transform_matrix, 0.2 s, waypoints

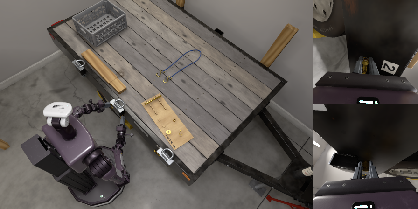R 439 109 634, 69 70 18, 26 -1 -97, 18. L 440 274 636, 88 -19 -43, 44 -1 90, 18. Base. Camera 80 -594 2246, 36 33 -88, 73 -68 4
right matrix: 0.678 0.259 0.688 0.439 -0.711 -0.007 0.703 0.109 0.187 -0.966 0.180 0.634; gripper: 0.018
left matrix: 0.178 0.438 0.881 0.440 0.981 -0.010 -0.193 0.274 -0.075 0.899 -0.432 0.636; gripper: 0.018
base: 0.000 0.000 0.000

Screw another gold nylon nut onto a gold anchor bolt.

right matrix: 0.702 0.046 0.711 0.438 -0.712 0.001 0.702 0.110 0.032 -0.999 0.034 0.635; gripper: 0.000
left matrix: 0.193 0.153 0.969 0.440 0.981 -0.002 -0.195 0.273 -0.028 0.988 -0.150 0.635; gripper: 0.000
